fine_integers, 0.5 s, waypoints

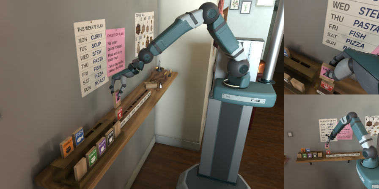R 430 -546 189, 45 0 -89, 1 -100 0, 8, tips 15 36 124, 22 58 126, 4 59 125. Base. Camera 1309 -74 607, -86 -33 -39, -36 93 0
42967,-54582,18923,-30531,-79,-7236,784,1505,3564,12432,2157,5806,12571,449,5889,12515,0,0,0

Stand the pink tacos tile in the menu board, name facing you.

42951,-54515,19006,-30581,-24,-7195,0,1574,4407,12200,2106,5267,12412,457,5534,12357,-8796,0,1
